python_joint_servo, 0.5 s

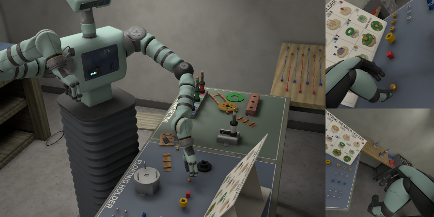R joints 83 90 -49 106 119 -100 70, 457 -334 1392, 0 0 -100, 100 0 0, 14, tips 14 21 91, 14 58 92, 5 36 62. L joints 68 27 -91 62 58 -42 71, 579 71 943, 0 0 -100, -96 27 0, 30, tips 13 -18 105, 20 -61 105, 5 -60 105. Torso joints 428. Base. Camera 1477 -791 1952, -68 55 -49, 64 76 -3
right.servo_j([1.441, 1.564, -0.861, 1.855, 2.085, -1.744, 1.220])
right.gripper.move(0.014)
right.move_thumb(0.014, 0.021, 0.091)
right.move_index(0.014, 0.058, 0.092)
right.move_middle(0.005, 0.036, 0.062)
left.servo_j([1.185, 0.463, -1.588, 1.088, 1.006, -0.736, 1.248])
left.gripper.move(0.030)
left.move_thumb(0.013, -0.018, 0.105)
left.move_index(0.020, -0.061, 0.105)
left.move_middle(0.005, -0.060, 0.105)
torso.move(0.428)
base.move(0.000, 0.000, 0.000)

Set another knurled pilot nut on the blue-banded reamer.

right.move_thumb(0.014, 0.020, 0.091)
left.servo_j([1.130, 0.387, -1.593, 0.948, 0.970, -0.653, 1.193])
left.gripper.move(0.029)
left.move_middle(0.005, -0.061, 0.105)
